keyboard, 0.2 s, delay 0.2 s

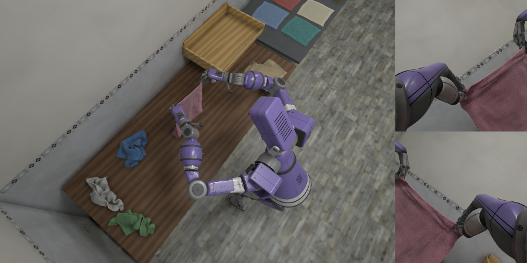R 57 1210 891, -65 74 19, -71 -67 20, 0, tips 17 38 125, 21 51 126, 8 50 127, -13 47 122. L -105 1210 684, -34 74 58, 37 67 -64, 0, tips 17 -41 125, 22 -53 126, 4 -48 126, -12 -47 122. Base. Camera 1583, 2 91 41, 100 -2 0

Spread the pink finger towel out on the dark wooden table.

R> d13 f16 s11 k1 l2 L> d13 f17 s9 k2 l1
